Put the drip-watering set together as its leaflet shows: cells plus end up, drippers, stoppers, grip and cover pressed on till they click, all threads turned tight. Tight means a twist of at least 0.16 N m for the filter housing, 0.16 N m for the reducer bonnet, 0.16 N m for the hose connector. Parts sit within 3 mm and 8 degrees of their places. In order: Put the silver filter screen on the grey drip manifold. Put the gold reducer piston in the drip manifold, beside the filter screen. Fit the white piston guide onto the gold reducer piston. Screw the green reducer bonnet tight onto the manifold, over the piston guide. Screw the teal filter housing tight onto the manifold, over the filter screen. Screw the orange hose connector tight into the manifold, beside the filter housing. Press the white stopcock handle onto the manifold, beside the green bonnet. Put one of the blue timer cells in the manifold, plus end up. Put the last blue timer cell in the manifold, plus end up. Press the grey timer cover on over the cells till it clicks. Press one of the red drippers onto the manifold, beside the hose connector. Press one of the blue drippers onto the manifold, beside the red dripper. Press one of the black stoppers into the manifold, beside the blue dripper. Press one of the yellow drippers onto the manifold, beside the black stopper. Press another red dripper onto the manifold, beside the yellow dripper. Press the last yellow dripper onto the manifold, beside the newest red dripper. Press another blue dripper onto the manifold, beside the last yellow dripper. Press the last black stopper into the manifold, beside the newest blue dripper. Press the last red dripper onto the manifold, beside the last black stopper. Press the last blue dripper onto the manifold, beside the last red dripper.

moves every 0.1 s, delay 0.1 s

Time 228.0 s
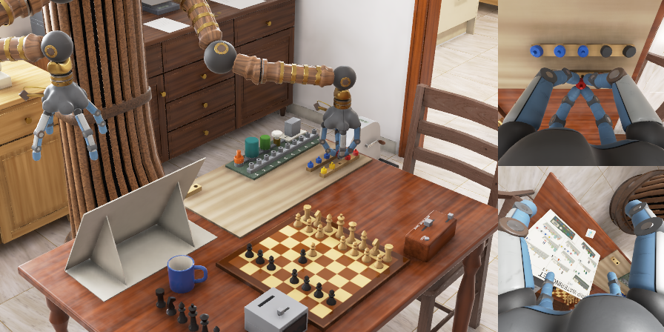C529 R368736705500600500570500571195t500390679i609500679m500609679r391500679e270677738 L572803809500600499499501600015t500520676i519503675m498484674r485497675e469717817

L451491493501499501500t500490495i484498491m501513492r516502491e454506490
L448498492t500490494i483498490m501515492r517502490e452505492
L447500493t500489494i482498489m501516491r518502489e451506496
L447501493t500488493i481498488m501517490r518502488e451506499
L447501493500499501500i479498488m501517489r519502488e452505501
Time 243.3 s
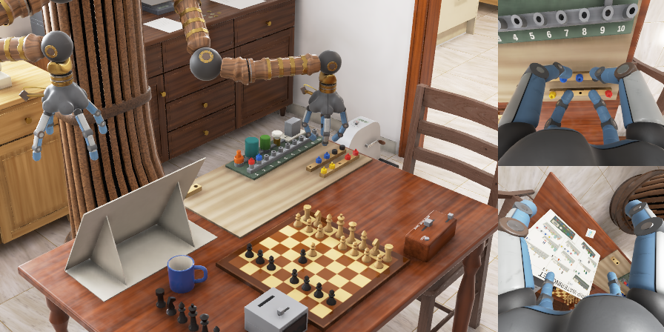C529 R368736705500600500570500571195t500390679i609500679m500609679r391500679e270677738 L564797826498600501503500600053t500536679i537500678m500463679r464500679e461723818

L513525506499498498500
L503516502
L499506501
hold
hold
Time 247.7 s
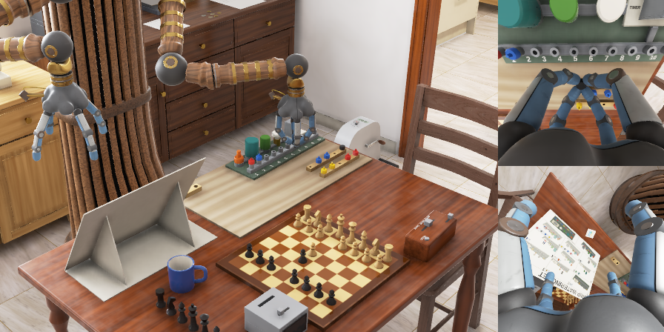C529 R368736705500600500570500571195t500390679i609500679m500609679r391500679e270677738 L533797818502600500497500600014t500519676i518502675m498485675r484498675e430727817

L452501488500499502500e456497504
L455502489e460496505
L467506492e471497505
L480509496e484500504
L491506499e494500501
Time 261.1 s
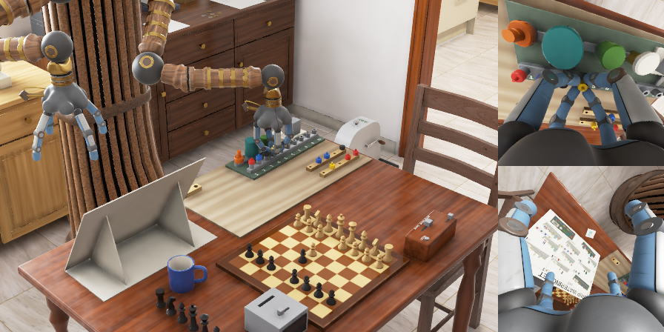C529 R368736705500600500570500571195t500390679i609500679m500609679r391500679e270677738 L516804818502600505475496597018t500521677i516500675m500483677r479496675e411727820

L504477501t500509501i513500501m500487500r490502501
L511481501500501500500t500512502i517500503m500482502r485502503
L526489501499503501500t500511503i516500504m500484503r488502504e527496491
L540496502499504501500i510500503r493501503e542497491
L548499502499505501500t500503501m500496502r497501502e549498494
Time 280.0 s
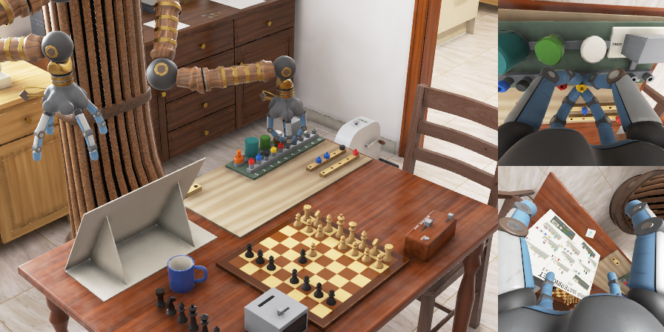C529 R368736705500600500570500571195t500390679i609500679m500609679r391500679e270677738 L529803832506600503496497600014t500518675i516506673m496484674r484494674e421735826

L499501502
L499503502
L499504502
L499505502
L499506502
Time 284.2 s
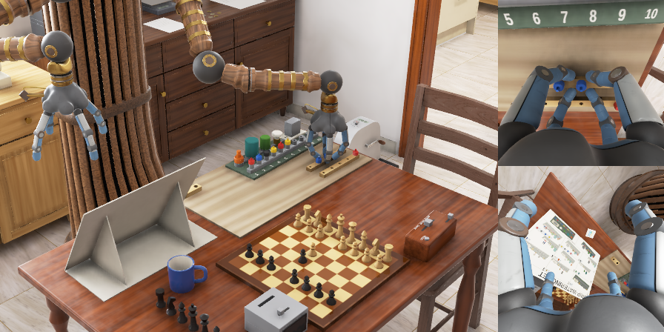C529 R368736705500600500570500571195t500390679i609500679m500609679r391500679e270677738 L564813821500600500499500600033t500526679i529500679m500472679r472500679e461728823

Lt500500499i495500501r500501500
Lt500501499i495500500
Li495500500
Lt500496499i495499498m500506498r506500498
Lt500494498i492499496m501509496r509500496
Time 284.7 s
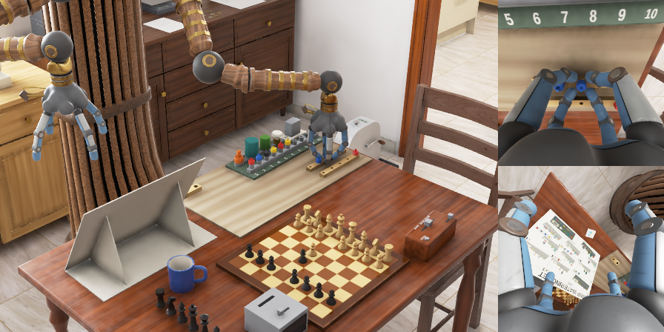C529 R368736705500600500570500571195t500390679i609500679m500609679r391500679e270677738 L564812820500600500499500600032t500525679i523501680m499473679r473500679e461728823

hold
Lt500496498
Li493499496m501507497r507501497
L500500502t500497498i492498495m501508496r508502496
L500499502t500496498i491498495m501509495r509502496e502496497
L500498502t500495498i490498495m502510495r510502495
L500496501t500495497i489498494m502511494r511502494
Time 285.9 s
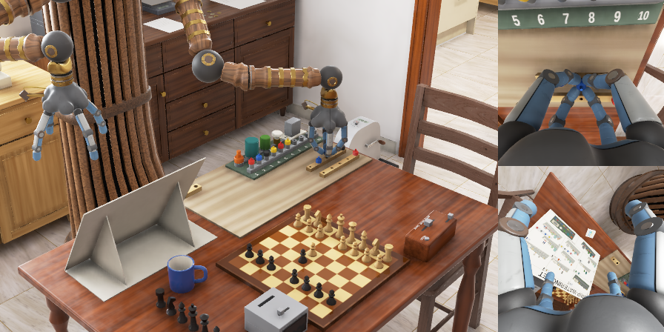C529 R368736705500600500570500571195t500390679i609500679m500609679r391500679e270677738 L564807821500600500499500600015t500518676i516503675m498482675r482498676e460727822

L476474518i486498492m500512493r514501492e478501494
L466482525500499501500t500491496i485498492m500513493r515501492e470506498
L459491529t500491495i484498491m500515492r516501491e465512503
L457497532501499501500t500490494i483499490r517501490e463515507
L460501530i482500489r518501489e466513508
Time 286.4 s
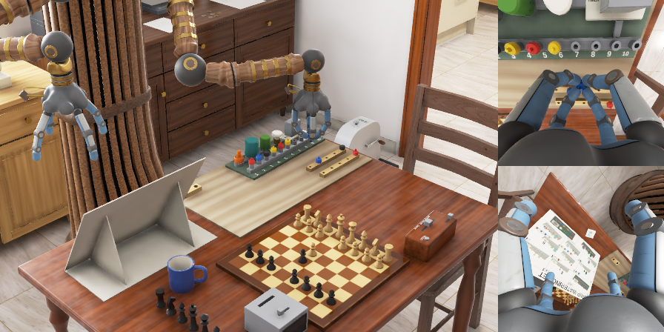C529 R368737705500600500570500571195t500390679i609500679m500609679r391500679e270677738 L547797832501600499498501600012t500516676i516502676m498485674r482497676e446729821

L470506522500499502500t500489493i481500488m500514492r520501488
L482509514500499502500t500488493i480500488m499515491
L492507507t500487492i479500487m499516490r521501487
L498503503
hold
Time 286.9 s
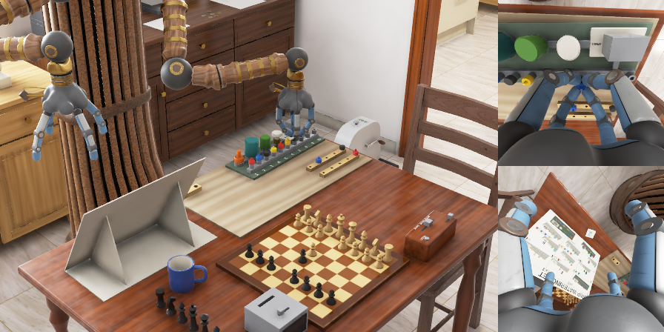C529 R368736705500600500570500571195t500390679i609500679m500609679r391500679e270677738 L536800840500600500496500600013t500517676i516503675m498484675r482498676e434734824

Li479499486m498517489r522500486
hold
hold
L500500501501500500500
L499502501502500501500
L499503501
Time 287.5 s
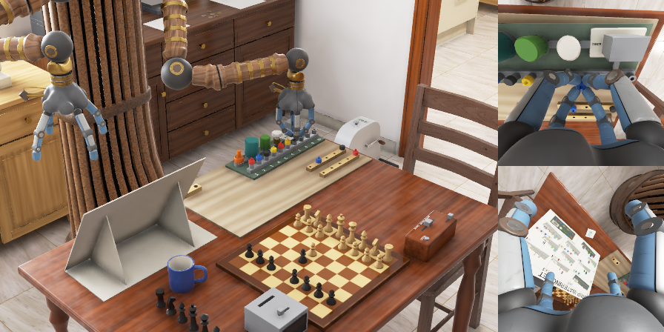C529 R368736705500600500570500571195t500390679i609500679m500609679r391500679e270677738 L536800840500600501496499600014t500517676i516503675m498483675r482498676e434734824

L500504501
L500505501i479500486m497518489r522499486
L499505501
L499504501
L500504502
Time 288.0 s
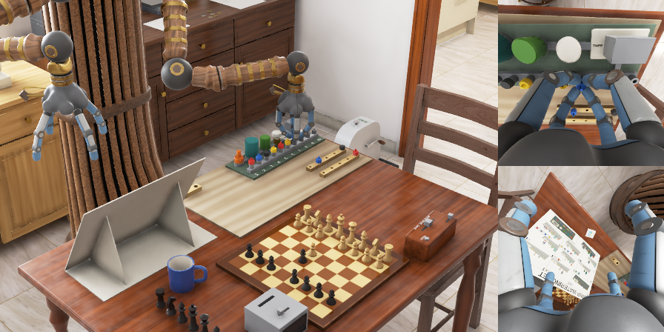C529 R368736705500600500570500571195t500390679i609500679m500609679r391500679e270677738 L536802840499600502496498600014t500517676i516503675m498483675r482498676e434735825

L500505502
L500505502
L499505501
L500507501
L500508501
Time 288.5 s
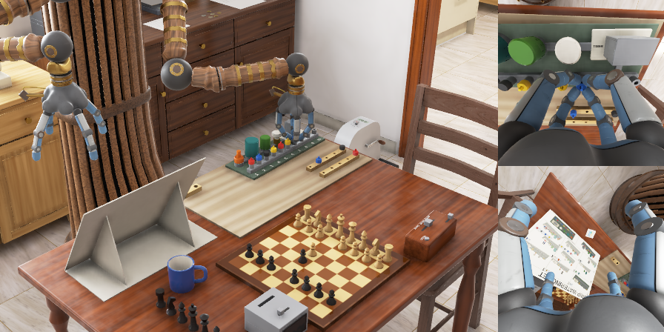C529 R368736705500600500570500571195t500390679i609500679m500609679r391500679e270677738 L536804840499600502496498600014t500517676i515503675m498483675r482498676e434736825

L500510501i479501486m496518490r522498486
L499510502i480497487m502520488r521502487
L500500501
hold
hold
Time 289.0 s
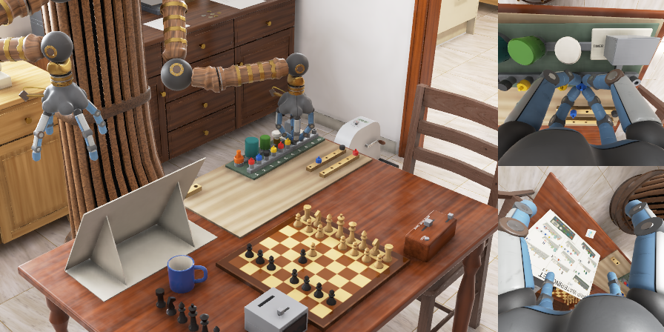C529 R368737705500600500570500571195t500390679i609500679m500609679r391500679e270677738 L536804840499600502496498600014t500517676i516503675m499483675r482498675e434736826

hold
hold
hold
L499500502t500490494i485498491m501514492r515501491
Lt500497499i495499498m500504498r505500498
L499499502t500501500i501500500m500499500r499500500
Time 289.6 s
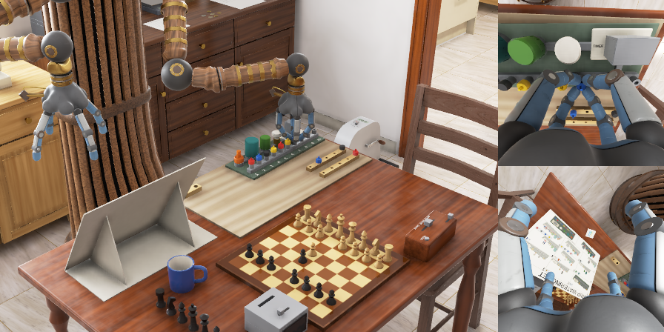C529 R368736705500600500570500571195t500390679i609500679m500609679r391500679e270677738 L536804840499600502496498600014t500517676i516503675m499483675r482498675e434736826

L499497501t500501500i501500500m500499500r499500500
L500489501t500502499i502500499m500499499r499500499
L501480501t500502499i502500499m500498499r499500499
L506479501t500508501i508499501m501493501r493501501
L513484501t500515502i516498502m501484503r485501502
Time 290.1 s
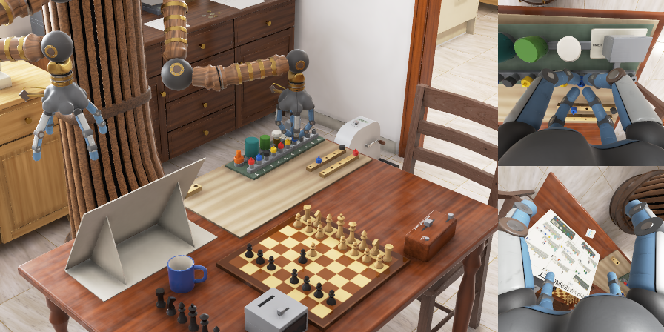C529 R368736705500600500570500571195t500390679i609500679m500609679r391500679e270677738 L536799840499600502496498600019t500519676i518503675m498481674r480498675e434735825

L528491500t500514502i516498503m501486503r486502502e530491493
L542497498500501500500t500510502m501489503r490501502e541488494
L549500498499501500500i506499502e547488497
L550501498499501499500i503499501r497501501e547488500
L550502498m500498501e546487502
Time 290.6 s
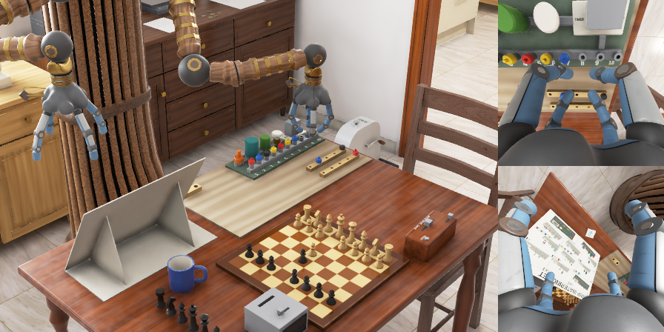C529 R368736705500600500570500571195t500390679i609500679m500609679r391500679e270677738 L553795839498600502497498600051t500536679i535501678m500465678r465499678e452730822

L549506498499501498500e544487505
L544515498e539490509
L536523498498501498500e532495512
L522525499e519500511
L509522500e506504508
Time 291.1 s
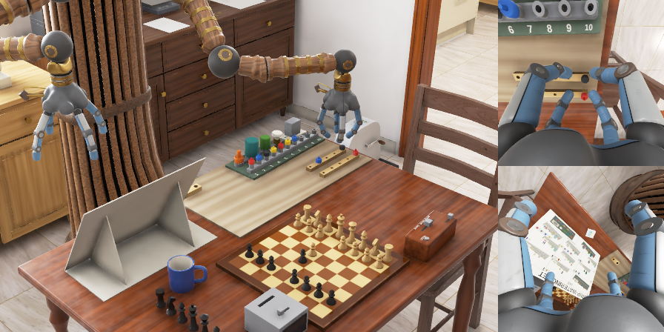C529 R368736705500600500570500571195t500390679i609500679m500609679r391500679e270677738 L577801837498600501499499600053t500536679i536500679m500463679r463500679e475724826

L501513500e499504504
L499504501
hold
hold
hold
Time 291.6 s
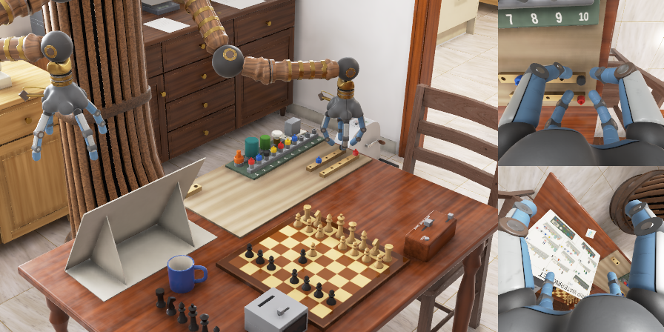C529 R368736705500600500570500571195t500390679i609500679m500609679r391500679e270677738 L580807837500600500499500600053t500536679i536500679m500463679r463500679e477725828

L500505500t500495500i496500500m500505500r504500500
L500510500
L500511501t500495500i496500500m500506500r504500500
L500509502t500495500i495500500m500506500r505500500
L500507501t500495500m500506500
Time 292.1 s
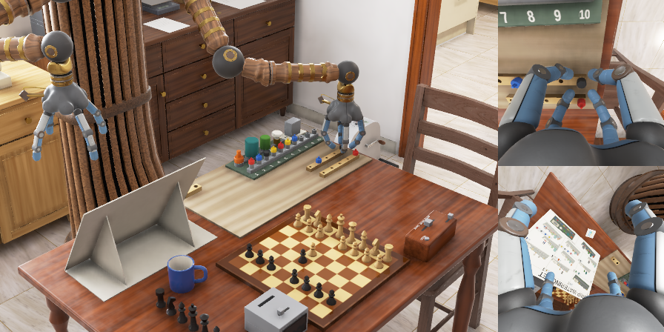C529 R368736705500600500570500571195t500390679i609500679m500609679r391500679e270677738 L580811836500600500499500600044t500532679i533500679m500468679r467500679e477726829

L500504501t500495500i495500500m500506500r505500500
L500501501t500495500i495500500m500506500r505500500
Lt500495500i495500500m500501499r505500500
Lt500495500i495500500r505500500
Lt500500499i500500499m501500499r505500500
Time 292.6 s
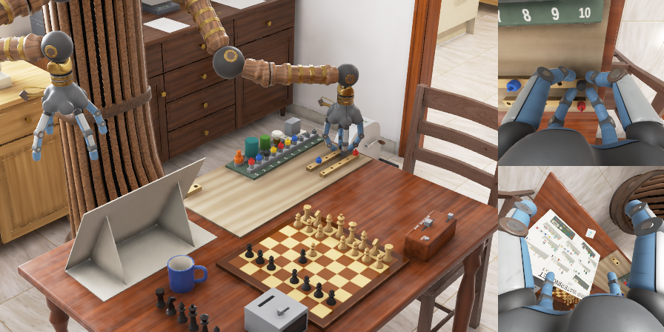C529 R368736705500600500570500571195t500390679i609500679m500609679r391500679e270677738 L580813836500600500499500600031t500524679i527500679m499474680r473500679e477727830

L500500501i501500500r505500500
Lt500498499i498500499r501500499
Lt500490496i487499495m501511495r510500494
Lt500484493i478499489m500520489r519500488
Lt500483491i476499487m500523487r523500487
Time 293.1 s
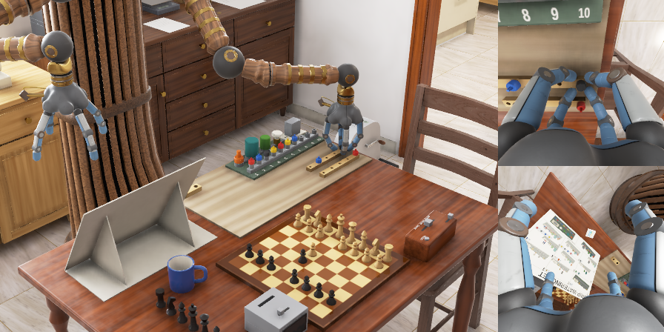C529 R368736705500600500570500571195t500390679i609500679m500609679r391500679e270677738 L580813837500600500499500600028t500522679i525501678m500474679r477500678e477727830

Lt500490495i484498491m502515492r513499493
Lt500493496i485496491m504515492r514499492
L499501500i484496491r515499492
L499500500t500492496i483496490m504516491r516500491
L499498500t500491495i482496489m504518490r517500490
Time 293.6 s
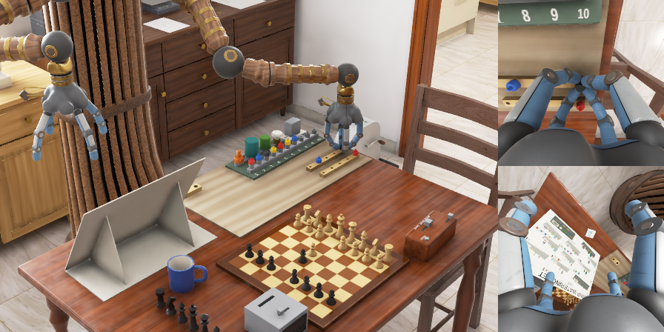C529 R368736705500600500570500571195t500390679i609500679m500609679r391500679e270677738 L580813837500600500499500600015t500514675i519504676m496479676r482500676e477727830

L499497500i482495489m504519489r518500489
L499496500t500490494i481495488m504520488r519500488
L499493500t500489493i480495487m504521487r520500487
L499485500i479495487m504522487r521500487
L497475500t500488493i480495487m504523486r522500486e499492491
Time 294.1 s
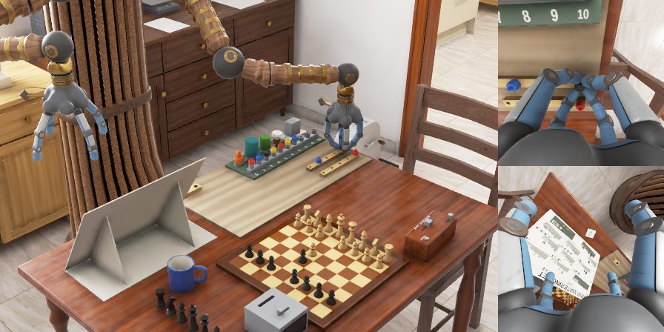C529 R368736705500600500570500571195t500390679i609500679m500609679r391500679e270677738 L580812837500600500499500600015t500514675i517505675m496479676r482500676e477727830

L488471503r520500488e490494489
L479473507t500491494i485496490m503520488r517500490e481500490
L468480511t500489493i482496488m502523486r519501488e471507492
L459489513e464513495
L455496514501501501500e460516499
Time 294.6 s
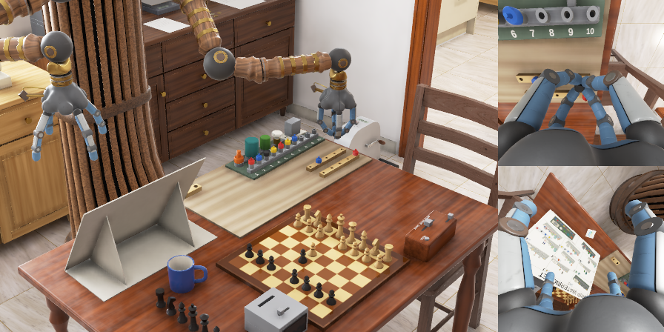C529 R368737705500600500570500571195t500390679i609500679m500609679r391500679e270677738 L571799839501600499499501600014t500513674i515505674m497479676r484500675e468727825

L454499514i482496489e460515502
L455501514e461513503
L459502513e465511504
L471506510
L483509507
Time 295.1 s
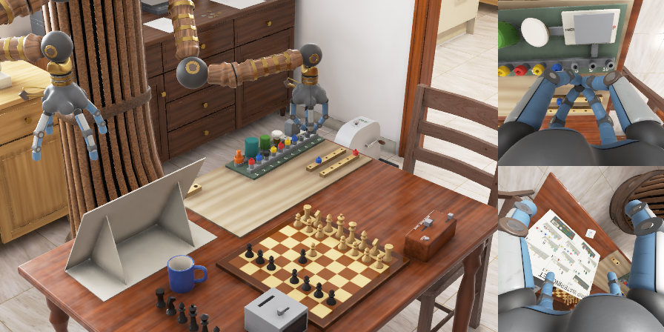C529 R368736705500600500570500571195t500390679i609500679m500609679r391500679e270677738 L547797845501600500500500600014t500513674i515505674m497479676r484500675e445735826

L493507504t500491495i485496491m502520488r516500491
Lt500495497i490496494m501515491r511500494
hold
hold
Lm501515492
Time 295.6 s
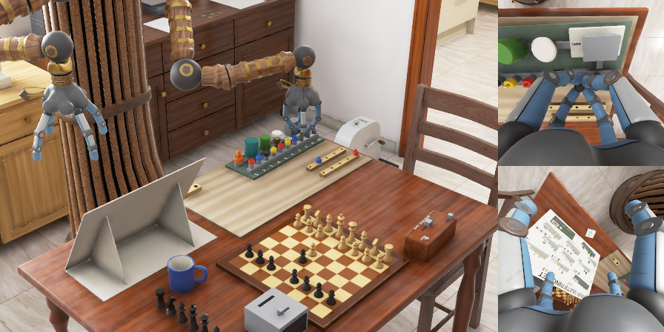C529 R368736705500600500570500571195t500390679i609500679m500609679r391500679e270677738 L543800847500600500500500600014t500513675i515505675m497479676r483500675e441737827

hold
hold
L500501502
L500503503500500501500
L500504504
L500504503
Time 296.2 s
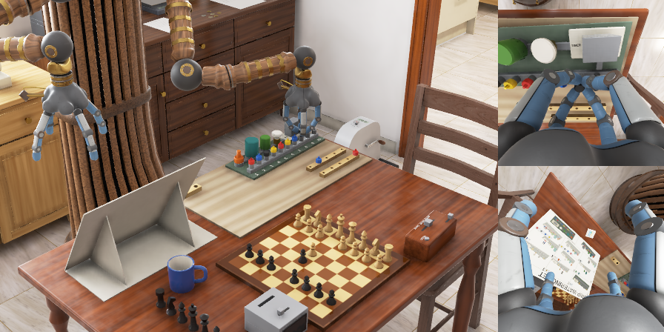C529 R368736705500600500570500571195t500390679i609500679m500609679r391500679e270677738 L543801847499600501500499600015t500513675i515505675m496479676r483500675e442737827

L500504502
L500504502
L500505502i490497494
L500506501t501493496i489497494m501517491r513500493
L500505501
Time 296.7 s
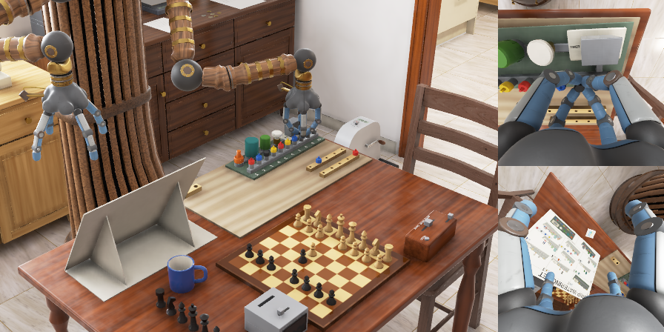C529 R368736705500600500570500571195t500390679i609500679m500609679r391500679e270677738 L543803848499600500500500600015t500513675i515505675m496479676r483500675e442737828

L499504502t501494496i490498494m501515491r511500493
L499504501r511500494
L500505501t501493496i489498493m501516491r512500493
L500507501t501490495i486497492m501518490r515499492
L500508501t501489493i484497490m501520488r517499490
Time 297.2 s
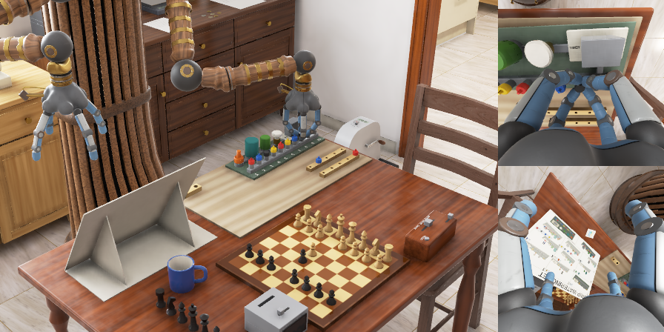C529 R368736705500600500570500571195t500390679i609500679m500609679r391500679e270677738 L543805848499600500500500600014t500514675i515505674m496480675r483500675e441738829

L500509501i482495488m504521487r520500487
L500510501t500489493m504521488r520500488
hold
L500500501500500500500
hold
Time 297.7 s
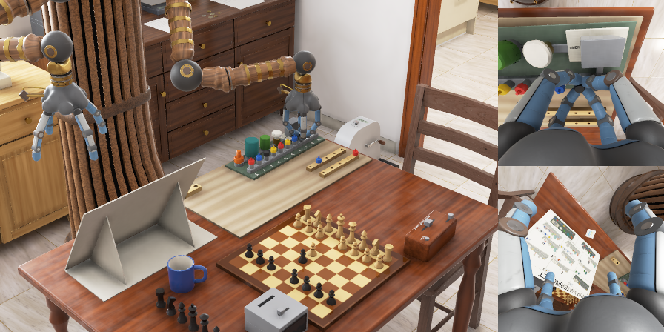C529 R368737705500600500570500571195t500390679i609500679m500609679r391500679e270677738 L543805848500600500500500600014t500513674i515505674m497480675r484500674e442738829

hold
hold
hold
hold
L499501501i482496489r519500488
L499501501500501501500t500495497i491498495m501510495r509500495
